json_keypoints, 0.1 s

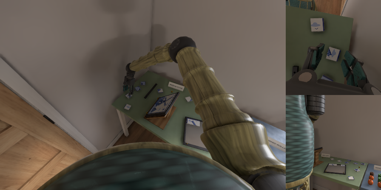R 847 35 77, -17 21 -96, 78 63 0, 62. Camera 126 -9 883, 63 -8 -77, -12 -99 0
{"arm": {"points": [866.9, 9.8, 193.1, 814.9, 8.7, 77.4, 879.2, 60.4, 77.4]}}

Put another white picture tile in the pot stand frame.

{"arm": {"points": [865.0, 19.5, 179.2, 812.6, 20.3, 63.7, 877.6, 71.1, 64.0]}}
